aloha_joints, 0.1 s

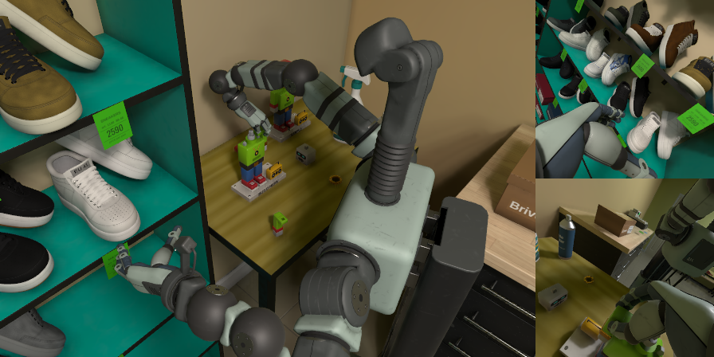R joints 121 11 -15 56 -35 -106 -135, 481 -363 206, -13 -34 -93, -94 34 0, 19, tips 13 23 104, 19 54 105, 6 55 105, -8 36 47. L joints 147 104 100 139 72 -13 41, 375 304 436, 55 -82 -12, -77 -56 30, 81, tips 13 10 103, 18 -89 104, 3 -89 105, -11 -90 102. Torso joints 819. Base. Camera 8 647 986, 31 -68 -66, -91 -42 1
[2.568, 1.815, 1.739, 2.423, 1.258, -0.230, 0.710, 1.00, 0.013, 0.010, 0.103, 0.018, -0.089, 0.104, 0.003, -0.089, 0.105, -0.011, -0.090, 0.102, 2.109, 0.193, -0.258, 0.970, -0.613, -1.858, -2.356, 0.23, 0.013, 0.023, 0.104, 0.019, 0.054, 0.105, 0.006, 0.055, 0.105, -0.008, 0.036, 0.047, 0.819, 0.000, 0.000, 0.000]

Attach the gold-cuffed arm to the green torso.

[2.568, 1.815, 1.739, 2.423, 1.259, -0.230, 0.710, 1.00, 0.013, 0.010, 0.103, 0.018, -0.089, 0.104, 0.003, -0.089, 0.105, -0.011, -0.090, 0.102, 2.100, 0.191, -0.265, 0.974, -0.621, -1.844, -2.354, 0.05, 0.014, 0.037, 0.101, 0.018, 0.045, 0.102, 0.005, 0.048, 0.103, -0.008, 0.036, 0.047, 0.819, 0.000, 0.000, 0.000]
